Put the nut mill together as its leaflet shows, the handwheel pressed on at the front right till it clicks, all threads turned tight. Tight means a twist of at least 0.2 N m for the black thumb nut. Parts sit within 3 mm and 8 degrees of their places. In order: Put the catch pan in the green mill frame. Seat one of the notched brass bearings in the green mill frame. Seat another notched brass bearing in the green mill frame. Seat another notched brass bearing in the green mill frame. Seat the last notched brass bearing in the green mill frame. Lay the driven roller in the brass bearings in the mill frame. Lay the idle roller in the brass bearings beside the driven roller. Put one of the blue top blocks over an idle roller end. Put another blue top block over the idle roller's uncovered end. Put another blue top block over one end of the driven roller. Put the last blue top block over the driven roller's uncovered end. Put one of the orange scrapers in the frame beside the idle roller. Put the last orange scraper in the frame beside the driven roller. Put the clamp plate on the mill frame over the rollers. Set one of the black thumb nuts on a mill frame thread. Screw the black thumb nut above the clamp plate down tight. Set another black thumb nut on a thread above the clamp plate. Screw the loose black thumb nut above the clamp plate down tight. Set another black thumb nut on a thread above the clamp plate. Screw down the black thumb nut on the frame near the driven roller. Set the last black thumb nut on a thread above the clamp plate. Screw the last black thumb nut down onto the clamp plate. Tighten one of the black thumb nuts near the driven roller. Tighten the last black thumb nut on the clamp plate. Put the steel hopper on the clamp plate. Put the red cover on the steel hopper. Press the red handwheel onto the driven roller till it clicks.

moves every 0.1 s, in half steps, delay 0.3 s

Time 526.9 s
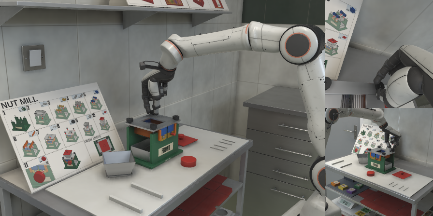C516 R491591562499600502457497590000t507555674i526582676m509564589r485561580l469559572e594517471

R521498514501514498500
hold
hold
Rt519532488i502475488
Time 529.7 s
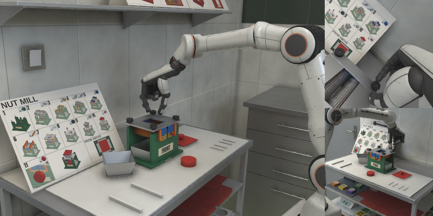C516 R494591564498600502408497539016t521540677i521593678m509562606r486557594l470555585e597518479

Ri500497499
Rt501504499
R502500501t501504500i500498499
R504502501i500499500
Rt501503500i501500500
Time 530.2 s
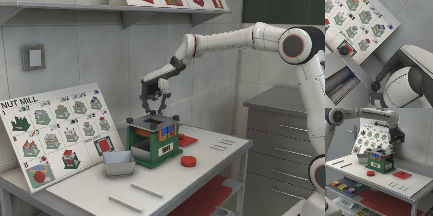C516 R494591564497600502406497534015t520541676i521593678m509562606r486557594l470555585e597518479

R503502499t500503500i500501500
R503504499500514500500m499500500
R501504498500528500500t500503500
R499504496500536500500t501503500
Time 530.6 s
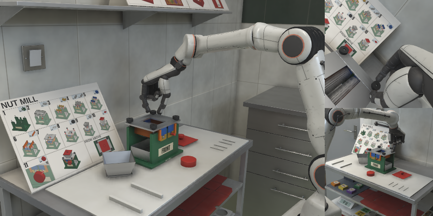C516 R494591564497600502406497534012t521545676i522594678m509562606r486557594l470555585e597518479

R499504496500538500500t501503500
R499502496502538501500t501503500i501500500
R499502496503536499500
R499502496503536499500t502499501i499500500
